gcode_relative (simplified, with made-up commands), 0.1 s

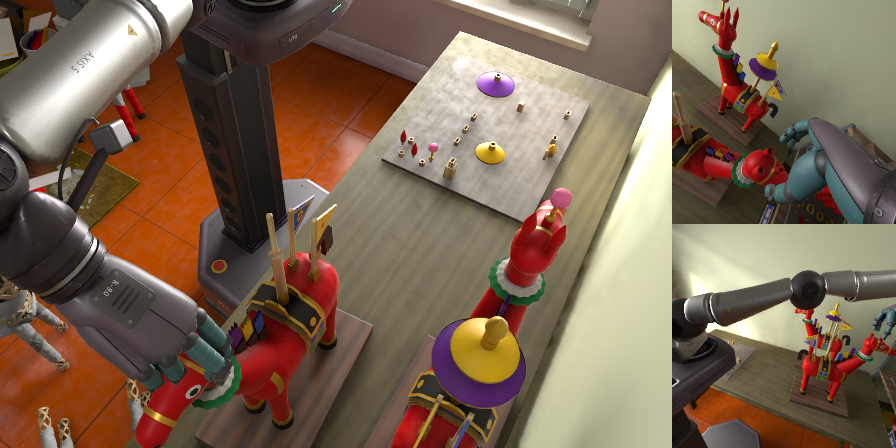R 485 -555 1175, -5 2 -100, 97 22 -5, 66, tips 15 6 125, 24 87 125, 7 88 126, -10 40 66, -22 39 60. Base. Camera 734 -622 1672, -37 45 -81, 77 63 0

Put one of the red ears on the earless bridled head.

G91 G1 X1.5 Y3.7 Z5.0 A0.0 B0.0 C0.0 S64.0
M100 (thumb) 0.0 2.8 0.5
M100 (index) 0.0 -3.1 0.0
M100 (middle) 0.0 -3.1 0.0
